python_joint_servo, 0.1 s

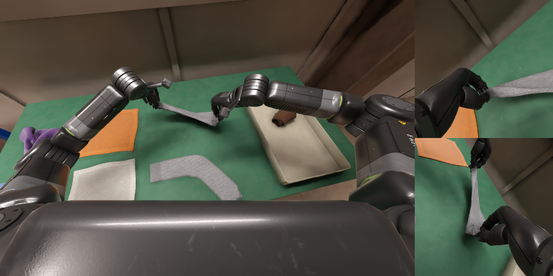R joints 73 40 -84 114 55 -58 35, 434 -48 931, -1 0 -100, 71 70 -1, 0, tips 14 51 120, 17 57 126, 4 55 125, -13 50 122, -28 52 109. L joints 44 43 -45 111 30 -88 54, 503 229 932, 0 0 -100, -99 -16 0, 0, tips 17 -43 122, 21 -58 125, 4 -56 125, -13 -51 122, -27 -54 109. Torso joints 332. Base. Head 0 60. Camera 66 1 1405, 48 0 -88, 0 -100 0
right.servo_j([1.271, 0.695, -1.474, 1.993, 0.961, -1.018, 0.604])
right.gripper.move(0.000)
right.move_thumb(0.014, 0.051, 0.120)
right.move_index(0.017, 0.057, 0.126)
right.move_middle(0.004, 0.055, 0.125)
right.move_ring(-0.013, 0.050, 0.122)
right.move_little(-0.028, 0.052, 0.109)
left.servo_j([0.769, 0.748, -0.777, 1.935, 0.531, -1.535, 0.948])
left.gripper.move(0.000)
left.move_thumb(0.017, -0.043, 0.122)
left.move_index(0.021, -0.058, 0.125)
left.move_middle(0.004, -0.056, 0.125)
left.move_ring(-0.013, -0.051, 0.122)
left.move_little(-0.027, -0.054, 0.109)
torso.move(0.332)
base.move(0.000, 0.000, 0.000)
head.move(0.000, 1.051)

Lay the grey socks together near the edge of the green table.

right.servo_j([1.270, 0.720, -1.468, 2.080, 0.942, -1.059, 0.659])
right.move_thumb(0.019, 0.071, 0.109)
right.move_index(0.020, 0.036, 0.117)
right.move_middle(0.005, 0.047, 0.120)
left.servo_j([0.758, 0.783, -0.773, 2.017, 0.551, -1.577, 0.983])
left.move_thumb(0.020, -0.070, 0.108)
left.move_index(0.020, -0.040, 0.117)
left.move_middle(0.005, -0.047, 0.121)
torso.move(0.333)
